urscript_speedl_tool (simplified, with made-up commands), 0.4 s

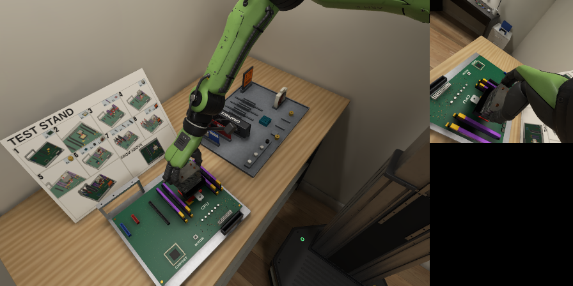R -82 595 370, 1 100 1, -71 2 -70, 64, tips 16 5 125, 23 85 125, 6 85 126, -10 43 56. Base. Camera 730, 0 78 63, 100 0 0

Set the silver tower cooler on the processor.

speedl(in_tool([-0.002, -0.001, 0.015, 0.00, 0.00, 0.00]), a=5)
rq_move(124)
set_thumb([0.000, 0.000, 0.000])
set_index([0.000, 0.000, 0.000])
set_middle([0.000, 0.000, 0.000])
set_ring([0.000, 0.000, 0.000])
set_base([0.000, 0.000, 0.000])
